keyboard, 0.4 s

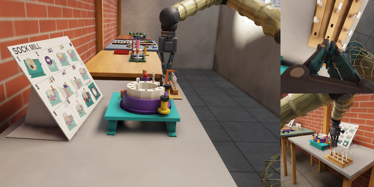R 124 223 1086, 0 100 0, 100 0 -1, 5. Base. Camera 346, 1 30 95, 100 -3 0

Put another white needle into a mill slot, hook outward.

> a3 r71 s19 q2 x5
